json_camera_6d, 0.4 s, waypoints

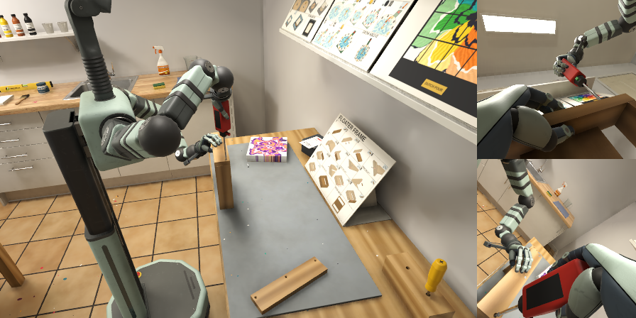R -70 -148 1009, 2 76 65, -14 -64 76, 25, tips -17 18 97, 18 51 103, 5 61 105, -12 61 102. L -88 -47 1201, 72 36 -60, 1 85 52, 12, tips 14 -26 104, 21 -50 105, 5 -51 105, -10 -52 102. Base. Camera 816, -7 -85 -53
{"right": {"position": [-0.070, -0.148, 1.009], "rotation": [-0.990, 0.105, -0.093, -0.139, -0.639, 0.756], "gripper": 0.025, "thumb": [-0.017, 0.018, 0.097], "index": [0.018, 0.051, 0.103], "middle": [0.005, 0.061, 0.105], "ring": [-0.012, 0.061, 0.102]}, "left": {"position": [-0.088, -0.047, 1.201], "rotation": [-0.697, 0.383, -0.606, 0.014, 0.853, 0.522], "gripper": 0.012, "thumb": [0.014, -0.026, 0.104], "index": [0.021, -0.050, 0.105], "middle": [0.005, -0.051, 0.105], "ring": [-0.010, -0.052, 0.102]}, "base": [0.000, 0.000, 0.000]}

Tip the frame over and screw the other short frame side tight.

{"right": {"position": [-0.071, -0.137, 1.016], "rotation": [-0.990, 0.107, -0.092, -0.139, -0.638, 0.757], "gripper": 0.010, "thumb": [0.007, 0.064, 0.079], "index": [0.017, 0.031, 0.093], "middle": [0.004, 0.045, 0.099], "ring": [-0.010, 0.052, 0.100]}, "left": {"position": [-0.089, -0.047, 1.201], "rotation": [-0.697, 0.382, -0.606, 0.014, 0.853, 0.522], "gripper": 0.000, "thumb": [0.018, -0.059, 0.087], "index": [0.017, -0.031, 0.097], "middle": [0.004, -0.040, 0.099], "ring": [-0.010, -0.048, 0.101]}, "base": [0.000, 0.000, 0.000]}
